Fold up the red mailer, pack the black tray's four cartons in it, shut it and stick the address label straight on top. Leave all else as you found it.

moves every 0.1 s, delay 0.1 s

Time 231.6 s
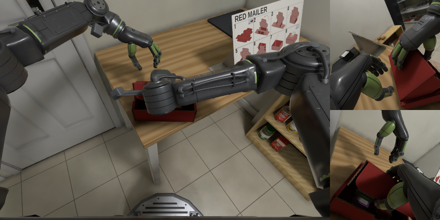C554 R494606344500596529502471596070t515510625i520594626m504595625r487593621l472593607e569555314 L482596366519597484402518490042t515482624i521424625m504424625r487424622l473422610e417551310 E500554

Rt500511499i500487501m500495500 L474494468496500493500t500502500i500498500m500498500r500498500l500498500e459505477
Rt500513499 L482500466496500494500e465508477
L490505471497500496500e474508481
Rt500510500i500490501 L497509482e486505489
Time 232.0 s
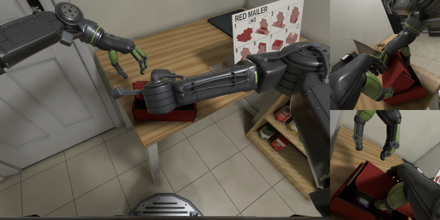C554 R495606344501596529502471596069t515510625i521594626m504595625r487593621l472593607e570555314 L472594352529593479405527488046t515484624i521422625m504422625r487422622l473420610e399552300 E500554

Rt500507500i500492501m500496501 L501510490
Rt500504500i500493501m501497501 L501507495
Rt500503500r501498500 L500504498
Rt500508500i500489501 L501504498500500500500
